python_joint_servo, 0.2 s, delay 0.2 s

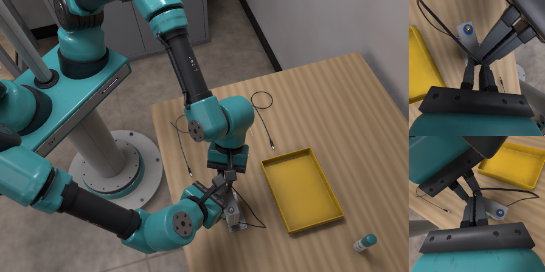R joints 1 53 84 -131 -50 58, 756 -41 148, 8 82 -57, 99 -10 0, 2. L joints -18 53 78 5 37 -53, 747 -3 132, 20 -44 -87, -91 -41 -1, 13. Camera 931 -278 939, -33 38 -87, 81 58 -6
right.servo_j([0.023, 0.929, 1.468, -2.288, -0.866, 1.020])
right.gripper.move(0.002)
left.servo_j([-0.316, 0.921, 1.355, 0.079, 0.637, -0.932])
left.gripper.move(0.013)

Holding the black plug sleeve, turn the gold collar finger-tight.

right.servo_j([0.023, 0.929, 1.468, -2.290, -0.865, 1.023])
right.gripper.move(0.000)
left.servo_j([-0.317, 0.923, 1.351, 0.079, 0.639, -0.930])
left.gripper.move(0.000)
